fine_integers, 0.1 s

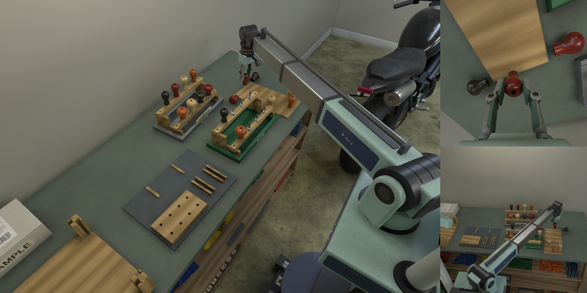R 821 -479 941, 0 0 -100, 34 94 0, 34. Base. Camera 210 593 1732, 40 -55 -74, -81 -58 -1
82089,-47940,94063,-5359,-30939,-20,3354,0,0,0

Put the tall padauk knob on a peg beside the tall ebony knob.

80700,-44629,99263,-5357,-30932,-22,0,-27,-2,-2
